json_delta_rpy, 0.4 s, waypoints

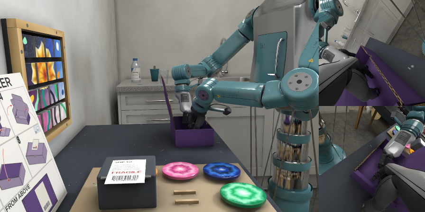R 416 -128 33, -4 -34 -94, 11 93 -34, 47, tips 15 5 124, 15 92 125, 6 43 74. L 426 -4 17, 29 -6 -96, 15 99 -1, 16, tips 13 -27 123, 14 -74 125, 6 -43 72. Base. Camera 691 958 322, -14 -97 -18, -99 15 -2

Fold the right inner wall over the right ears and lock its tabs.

{"right": {"position": {"x": 0.4, "y": -4.2, "z": 10.5}, "rotation": {"roll": 0.7, "pitch": 0.1, "yaw": 0.0}, "grip": 0.48, "thumb": {"thumb_x": -0.2, "thumb_y": -0.1, "thumb_z": -0.2}, "index": {"index_x": 0.8, "index_y": -2.9, "index_z": -0.5}, "middle": {"middle_x": -1.0, "middle_y": 0.1, "middle_z": -0.9}}, "left": {"position": {"x": -1.6, "y": 5.1, "z": -12.4}, "rotation": {"roll": 0.9, "pitch": 0.8, "yaw": -0.2}, "grip": 0.24, "thumb": {"thumb_x": 2.2, "thumb_y": 7.4, "thumb_z": 1.6}, "index": {"index_x": 1.0, "index_y": 1.1, "index_z": 1.0}, "middle": {"middle_x": 0.0, "middle_y": -0.1, "middle_z": 0.3}}, "base": {"forward": 0.1, "left": 0.0, "turn_left": 0.0}}
